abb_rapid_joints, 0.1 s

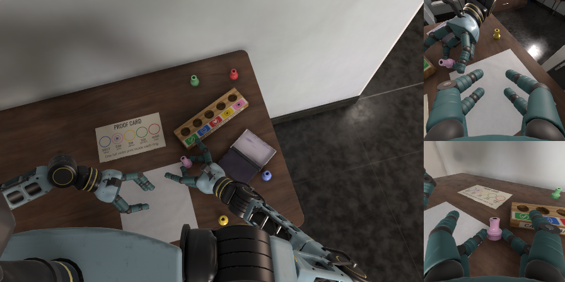R joints -18 47 -37 106 -5 12 117, 368 -100 38, 63 72 -29, 75 -66 0, 112, tips 19 -66 131, 19 66 131, -19 19 130, -19 -19 131. L joints 20 51 -64 120 82 -49 29, 261 11 80, -19 -74 -64, -97 25 0, 35, tips 18 26 131, 19 -26 131, -19 -26 131, -19 25 131. Torso joints 722. Base. Camera 62 -232 998, 36 5 -93, -3 -100 -7
T_ROB_R: MoveAbsJ [-18.2,46.9,-37.1,106.3,-4.7,12.2,116.6], vmax, fine, tool0;
T_ROB_R: g_MoveTo 111.7;
T_ROB_R: Set_thumb [18.6,-66.1,130.9];
T_ROB_R: Set_index [18.6,66.0,131.1];
T_ROB_R: Set_middle [-18.6,19.0,130.3];
T_ROB_R: Set_ring [-18.6,-19.1,130.6];
T_ROB_L: MoveAbsJ [20.1,50.6,-63.7,120.1,81.9,-49.2,29.0], vmax, fine, tool0;
T_ROB_L: g_MoveTo 35.5;
T_ROB_L: Set_thumb [18.4,25.9,131.0];
T_ROB_L: Set_index [18.6,-25.8,131.0];
T_ROB_L: Set_middle [-18.6,-25.8,130.8];
T_ROB_L: Set_ring [-18.6,25.3,130.7];
Set_torso [722.4];
Set_base [0.0,0.0,0.0];

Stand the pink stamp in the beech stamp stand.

T_ROB_R: MoveAbsJ [-17.8,45.6,-37.5,104.0,-5.0,13.8,116.0], vmax, fine, tool0;
T_ROB_R: Set_index [18.6,65.8,131.1];
T_ROB_R: Set_middle [-18.6,1.6,123.6];
T_ROB_R: Set_ring [-18.6,-1.5,123.8];
T_ROB_L: g_MoveTo 35.6;
T_ROB_L: Set_thumb [18.4,25.6,130.5];
T_ROB_L: Set_index [18.6,-25.7,131.1];
T_ROB_L: Set_middle [-18.6,-25.6,130.6];
T_ROB_L: Set_ring [-18.6,25.2,130.8];
Set_base [0.0,-0.1,0.0];
